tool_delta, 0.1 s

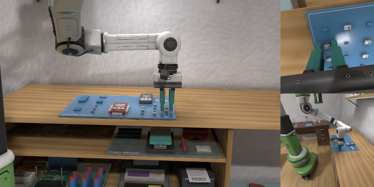R 96 340 1214, 0 100 0, -100 0 0, 20. Base. Camera 366, 0 23 97, 100 -1 0

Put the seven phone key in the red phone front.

R500500499500500500496 B500500500
